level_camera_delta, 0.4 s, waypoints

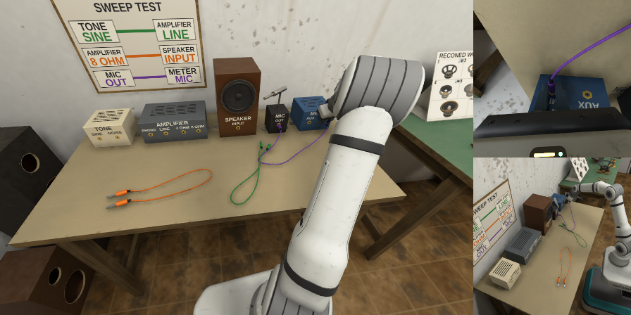R 382 456 713, 11 86 50, -97 20 -13, 11. Base. Camera 1331, 0 68 73, 100 0 0

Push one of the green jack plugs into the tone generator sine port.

R500500500500500500521 B500500500
